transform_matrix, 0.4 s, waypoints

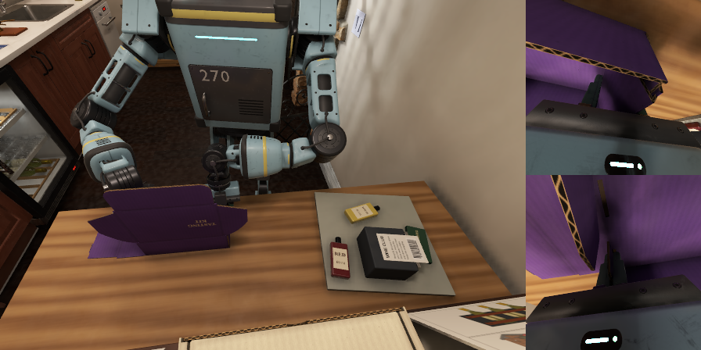R 517 -206 837, 28 6 -96, -23 97 0, 2. L 434 13 849, 39 10 -91, -24 97 0, 38. Base. Camera 819 153 1495, -67 -4 -74, -8 100 2
right matrix: -0.933 -0.232 0.276 0.517 -0.223 0.973 0.064 -0.206 -0.284 -0.002 -0.959 0.837; gripper: 0.002
left matrix: -0.886 -0.244 0.394 0.434 -0.224 0.970 0.097 0.013 -0.406 -0.002 -0.914 0.849; gripper: 0.038
base: 0.000 0.000 0.000

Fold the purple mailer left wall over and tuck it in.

right matrix: -0.933 -0.239 0.268 0.515 -0.231 0.971 0.061 -0.206 -0.275 -0.005 -0.962 0.831; gripper: 0.000
left matrix: -0.886 -0.246 0.392 0.433 -0.227 0.969 0.095 0.025 -0.403 -0.005 -0.915 0.848; gripper: 0.000
